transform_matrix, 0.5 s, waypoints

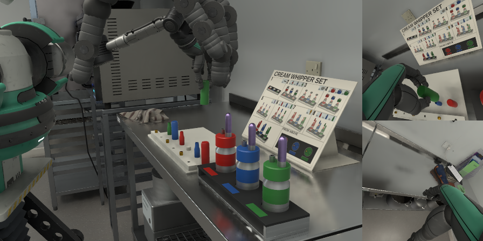R 339 -403 398, -1 0 -100, 98 -19 -1, 96, tips 15 -12 123, 21 106 124, 4 106 125, -13 107 122, -28 104 102. L 478 364 269, 0 0 -100, -73 -68 0, 18, tips 15 -31 124, 24 -64 125, 7 -64 125, -10 -42 56, -22 -41 51. Base. Camera 351 -692 426, 5 97 -25, 100 -6 -3
right matrix: 0.190 0.982 -0.007 0.339 0.982 -0.190 -0.004 -0.403 -0.005 -0.006 -1.000 0.398; gripper: 0.096; thumb: 0.015 -0.012 0.123; index: 0.021 0.106 0.124; middle: 0.004 0.106 0.125; ring: -0.013 0.107 0.122; little: -0.028 0.104 0.102
left matrix: 0.679 -0.734 -0.001 0.478 -0.734 -0.679 0.001 0.364 -0.001 0.000 -1.000 0.269; gripper: 0.018; thumb: 0.015 -0.031 0.124; index: 0.024 -0.064 0.125; middle: 0.007 -0.064 0.125; ring: -0.010 -0.042 0.056; little: -0.022 -0.041 0.051
base: 0.000 0.000 0.000

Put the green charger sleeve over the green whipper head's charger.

right matrix: 0.190 0.982 -0.007 0.339 0.982 -0.190 -0.003 -0.403 -0.004 -0.007 -1.000 0.398
left matrix: 0.766 -0.642 -0.002 0.517 -0.642 -0.766 0.002 0.238 -0.003 0.000 -1.000 0.287; gripper: 0.004; thumb: 0.018 -0.054 0.115; index: 0.022 -0.051 0.121; middle: 0.006 -0.053 0.120; ring: -0.010 -0.043 0.056
